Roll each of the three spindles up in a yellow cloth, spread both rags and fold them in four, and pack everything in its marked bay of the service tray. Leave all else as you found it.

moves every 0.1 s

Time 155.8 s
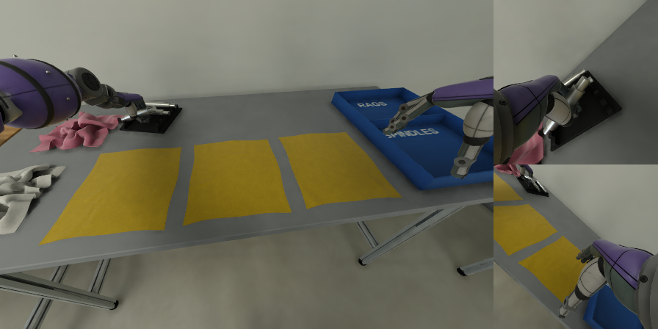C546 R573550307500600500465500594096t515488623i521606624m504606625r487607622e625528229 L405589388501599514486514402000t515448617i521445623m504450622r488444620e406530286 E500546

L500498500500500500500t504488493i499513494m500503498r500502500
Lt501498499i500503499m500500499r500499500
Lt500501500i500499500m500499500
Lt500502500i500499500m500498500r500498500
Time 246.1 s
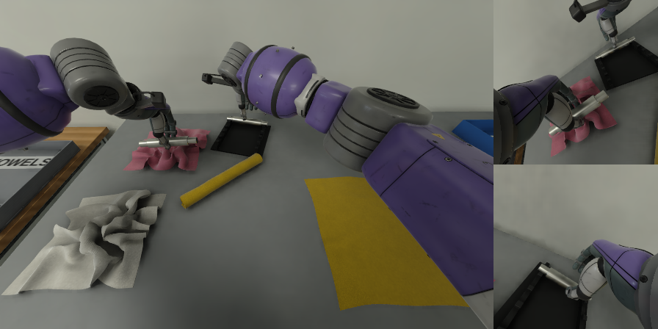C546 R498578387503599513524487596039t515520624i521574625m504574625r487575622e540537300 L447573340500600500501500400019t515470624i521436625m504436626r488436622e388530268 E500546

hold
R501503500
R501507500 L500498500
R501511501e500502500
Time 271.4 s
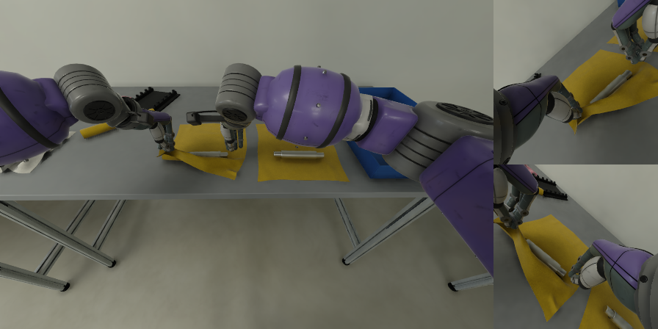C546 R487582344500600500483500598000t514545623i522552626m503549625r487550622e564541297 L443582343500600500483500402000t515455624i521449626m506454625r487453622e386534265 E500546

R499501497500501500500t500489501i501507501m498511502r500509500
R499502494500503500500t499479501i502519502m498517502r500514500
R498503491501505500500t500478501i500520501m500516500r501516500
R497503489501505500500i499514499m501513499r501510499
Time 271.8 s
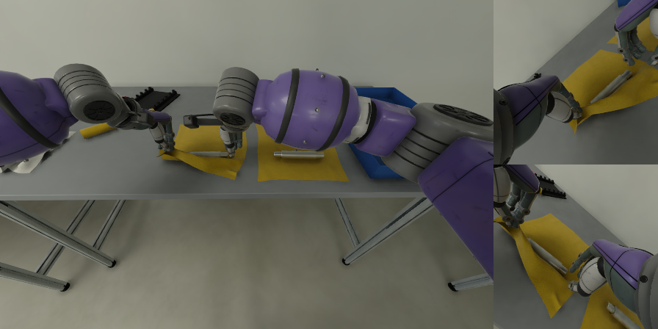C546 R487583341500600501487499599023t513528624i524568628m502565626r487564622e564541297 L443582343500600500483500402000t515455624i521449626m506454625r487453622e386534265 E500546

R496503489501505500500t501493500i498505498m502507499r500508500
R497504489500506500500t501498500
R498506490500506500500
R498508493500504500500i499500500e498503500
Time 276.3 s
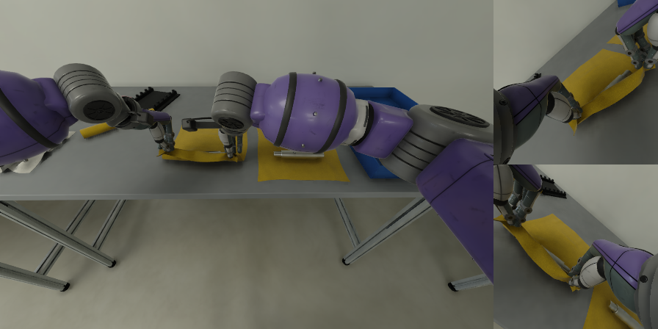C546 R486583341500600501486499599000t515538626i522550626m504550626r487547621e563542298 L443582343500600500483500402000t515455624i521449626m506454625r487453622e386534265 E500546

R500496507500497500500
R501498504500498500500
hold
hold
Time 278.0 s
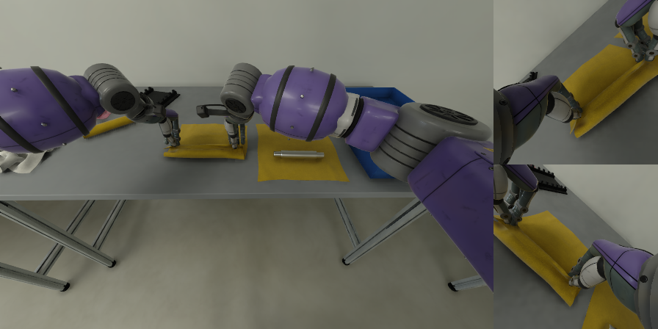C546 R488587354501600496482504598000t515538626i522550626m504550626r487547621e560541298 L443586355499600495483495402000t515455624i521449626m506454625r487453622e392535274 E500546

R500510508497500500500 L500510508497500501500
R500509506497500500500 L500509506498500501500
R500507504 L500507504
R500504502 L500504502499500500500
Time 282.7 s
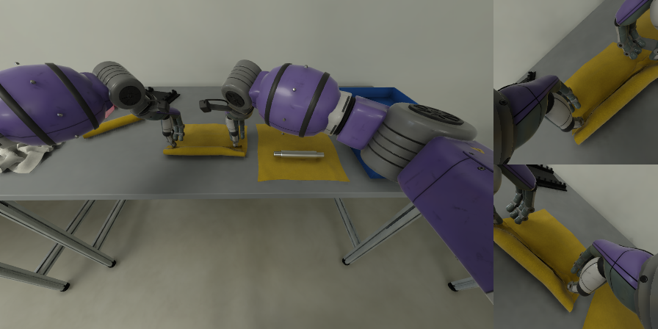C546 R489587360501600493482507598018t515530624i521563625m504563625r487563622e557542299 L442587359499600493483493402018t515470624i521437625m504437625r487436622e396535277 E500546

R501482501503500500500e503489501 L499482501502500499500
R502483501e503488501 L499483501502500499500
R501486501502500501500 L499486501502500500500
R501490501 L499490501502500500500
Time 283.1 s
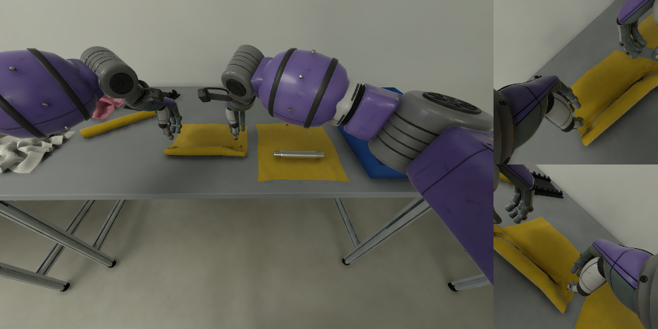C546 R489580360500600496482504598018t515530624i521563625m504563625r487563622e558538299 L442580360499600496483496402018t515470624i521437625m504437625r487436622e395533276 E500546

L500495500
R500498500 L500498500
hold
L500500500
R501500500t500497500i500504500m500503500r500504499 L501500499t500504500i500496500m500496500r500496500
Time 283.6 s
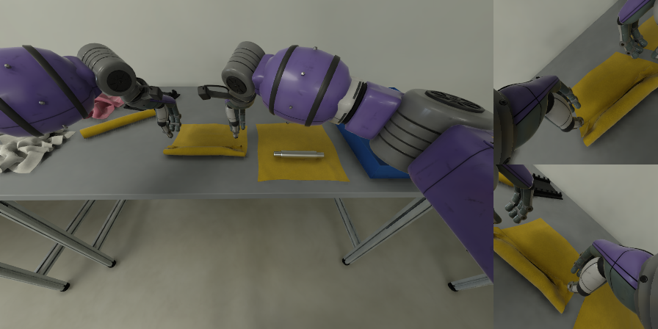C546 R489579360500600496482504598018t515530624i521563625m504563625r487564622e558537299 L442579360500600497483497401018t515470624i521437625m504436625r487436622e394532276 E500546

R507499498501500500500t500494500i500507500m500507500r500507499 L507499497t500507500i500493500m500493500r500493500
R514497495t500494500 L515497495501500500500
R523495491502500500500 L525495491502500500500
R529494488502500500500 L532494488502500500500
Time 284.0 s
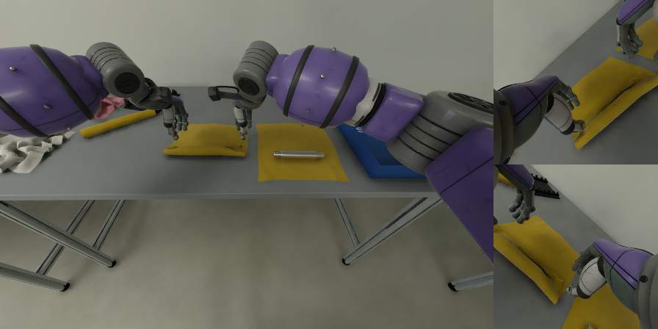C546 R495578358501600498482502598031t515524624i521570625m504570625r487570621e565537298 L448578358500600498483498401031t515476624i522430625m504430625r487429622e395532277 E500546

R533496487 L536495487502500500500e508496508
R535498487501500500500e535499487 L537497487e510496510
R535500487e535499485 L536500487e512498511
R535501488e533500484 L536501487500500499500e515500512
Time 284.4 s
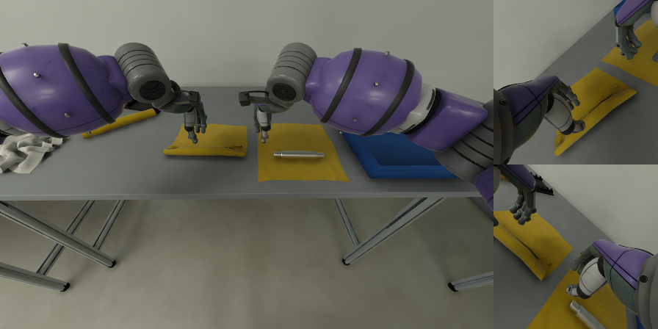C546 R511577352500600501482499598031t515524624i521570625m504570625r487570621e580537292 L465577352500600500483500401032t515477624i522430625m504430625r487429622e400531281 E500546

R535504487e532502482 L536503487e515501513
R536502487e532501480 L536502487e518501514
R535502487500500500500e531501479 L536503487e519501513
R535502488e529500477 L536503487e521501515
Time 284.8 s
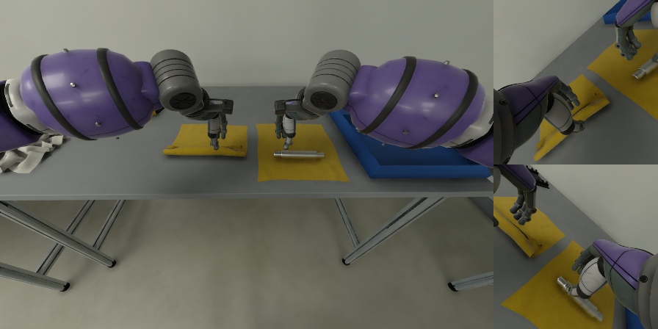C546 R524578347500600501482499598031t515524624i521570625m504570625r487570621e593538284 L478578347500600500483500401032t515477624i522430625m504430625r487429622e407532287 E500546

R535502488 L535502487501500500500e522500513
R535502488 L536502487
R534502487500500500500 L536502487
R535503487 L535503488
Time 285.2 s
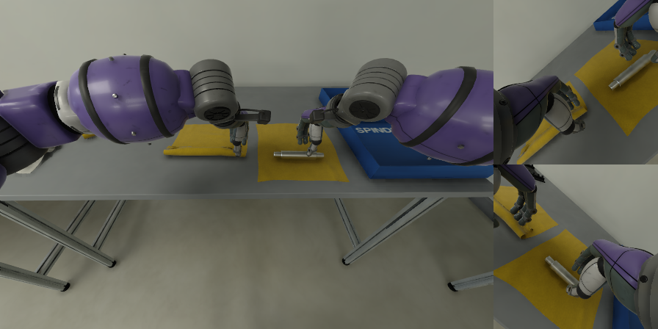C546 R541579342500600501482499598031t515524624i521570625m504570625r487570621e605538274 L496579341500600501483501401032t515477624i522430625m504430625r487429622e417533292 E500546

R536503487 L535502487
R535502488 L535502487e530499511
R535503488500500500500 L536503487e531498510
R531506488 L532506488
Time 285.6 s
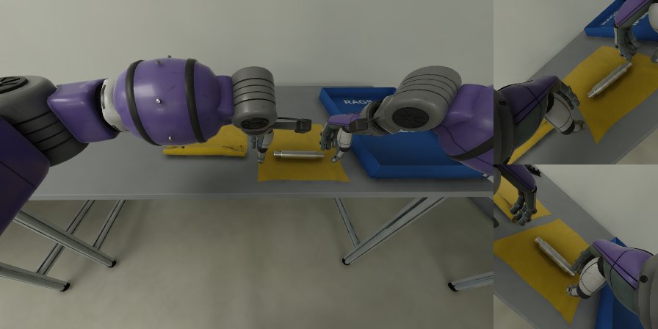C546 R556580336500600502482499598031t515524624i521570625m504570625r487570621e614537261 L510580336500600501483501401032t515477624i522430625m504430625r487429622e429532297 E500546

R522515489 L524515490
R511524492 L513524492
R503525495500500500500 L505525494
R500520496 L502520496501501500500
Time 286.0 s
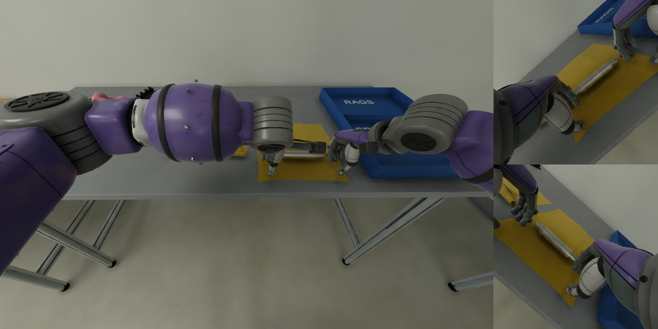C546 R560588333500600501482499598031t515524624i521570625m504570625r487570621e617539254 L516588333500600501483501401032t515477624i522430625m504430625r487429622e436537298 E500546

R499511498 L501512498
R500504499
hold
hold
R500501500 L500501500
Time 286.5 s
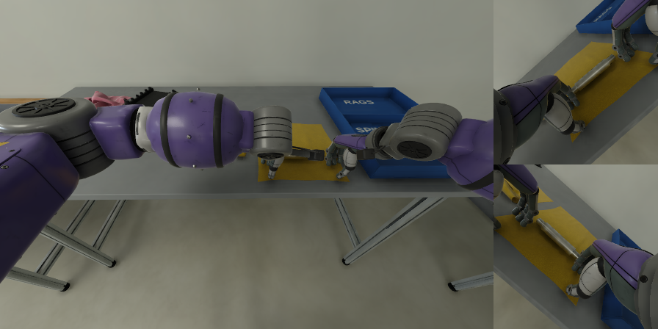C546 R560591333500600502482498598031t515524624i521570625m504570625r487570621e618540254 L516591332500600502483502402032t515477624i522430625m504430625r487429622e436539298 E500546

R500503500 L500503500
R500504500 L500504500
R499504500 L500504500
hold
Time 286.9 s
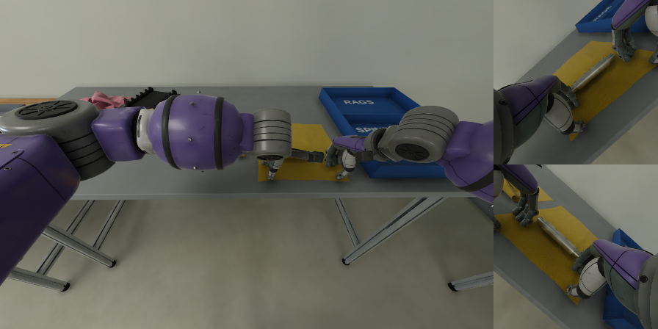C546 R560592333500600502482498598031t515523624i521570625m504570625r487570621e617540254 L516592332500600502483502402032t515477624i522430625m504430625r487429622e436540298 E500546

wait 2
R501501501t501503500i500498500m500497500r501498500 L500501501t501498500i499502500m500502500r500503500
R501501502t501506500i500496500m500495500r501496500 Lt500496500i499504500m500504500r500505500
R500501503i500496500m500495500 L500501502i500504500m500504500r500505500
Rt500505500i500496500m500495500r500496500 L500501502t500497500i500504500m500505500r500505500
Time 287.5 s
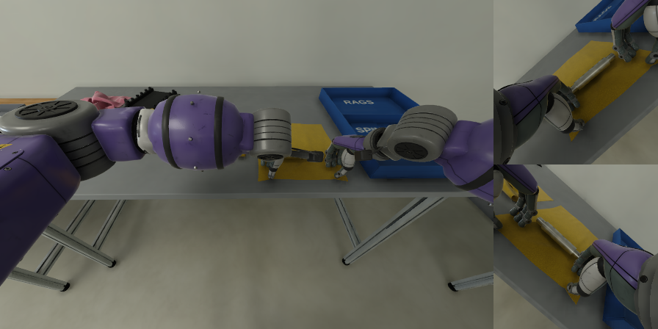C546 R560592333500600501482499598022t515528624i521566625m504565625r488567621e617541255 L516592333500600502483502402025t515473624i521434625m504433625r487434622e436540298 E500546

R500501502t500504500i500496500m500495500r500496500 L500501502t500497500i500504500m500504500r500505500
R501501502t500504500i500496500m500495500r500496500 L500501502i500504500m500505500r500505500
R501501502t500504500i500496500m500495500r500496500 L500501503t500497500i500504500m500505500r500506500
R501501502t500504500i500496500m500495500r500496500 Lt500497500i500504500m500505500r500506500e499498500
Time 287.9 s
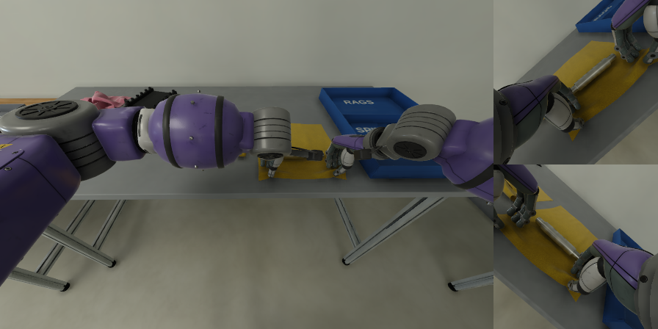C546 R560592334500600501482499598012t515533624i521561625m504559625r488562621e617541255 L516592334500600502483502402017t515471624i521438625m504440625r487441622e436540298 E500546

R500501502t500504500i500496500m500495500r500496500 L500501502t500496500i500504500m500505500r500506500
R500501502t500504500i500496500m500495500r500496500 L500501502i500504500m500505500r500506500
R500501502t500504500i500495500m500495500r500496500 L500501502t500496500i500504500m500505500r500506500
R500501502t500504500i500495500m500495500r500496500 L500501502t500496500i500504500m500505500r500506500
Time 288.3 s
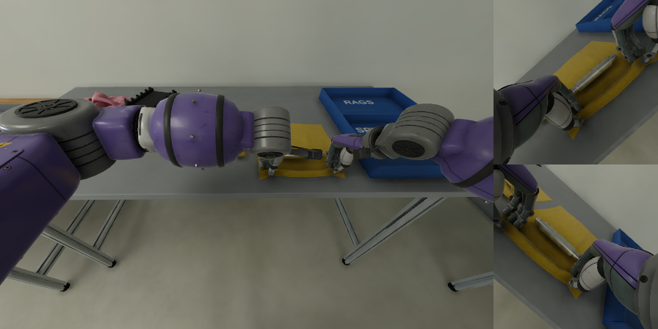C546 R560593335500600502482498598002t515538624i521556625m504553626r488557621e617541255 L516592334500600502483502402007t515467624i521443625m504446625r487448622e436540298 E500546

R500501502t500504500i500495500m500495500r500496500 L500501502t500496500i500505500m500505500r500506500
R500501502t500504500i500495500m500494500r500496500 L500501502t500496500i500505500m500505500
Rt500505500i500495499r500496500 Lt500496500i500505500m500506500
Rt500507499i500493498r500496500 Lt500494500i500506499
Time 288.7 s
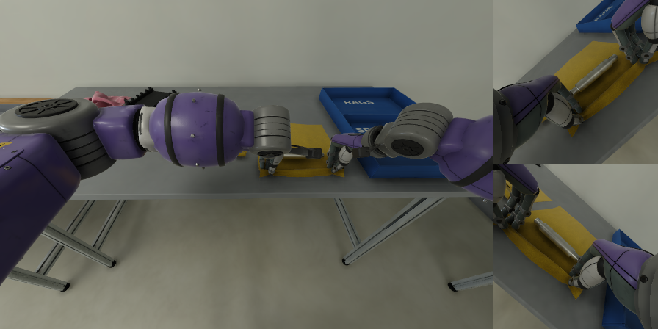C546 R560592335500600502482498598000t515539625i521553626m504549627r488552621e617541256 L516592335500600502483502402001t515466625i521447626m503450626r487453622e436540298 E500546

Rt500506498i500496498m500497498r500494500 Li500506498
Rt500510497i499493498m501496498 Lt500493498m501503498
Rt500512496i499492498m501495498 Lt500489496i499505498m501505497
R501502501 Lt500488496i499506498
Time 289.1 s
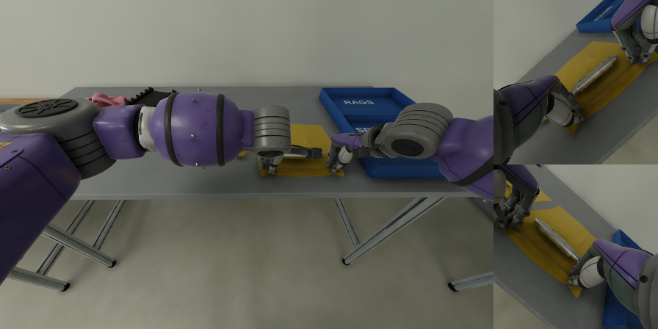C546 R560592335500600502482498598000t516539625i521552626m504548626r488547621e617541256 L516592335500600502483502402000t516464625i521450625m504451626r487453622e436539298 E500546

hold
Rt500513496
hold
R500499501 L499499501
R500496502 L499496503
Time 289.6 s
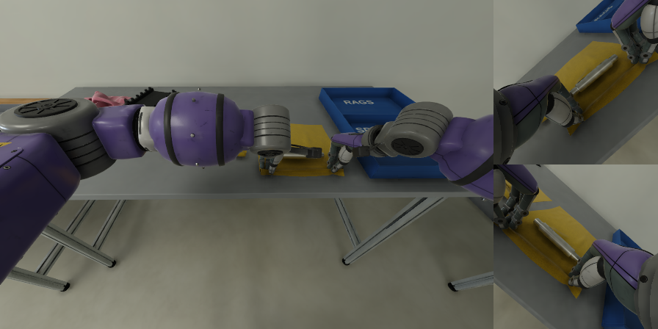C546 R560592336500600501482499598000t516539626i521551626m504548626r488547621e616541256 L516592335500600502483502402000t516464625i521451625m504452626r487453622e436539298 E500546

R500492504 L500491504
R501488505e499492504 L500488505
R501487506e499493504 L500487506
R500488507 L500488507
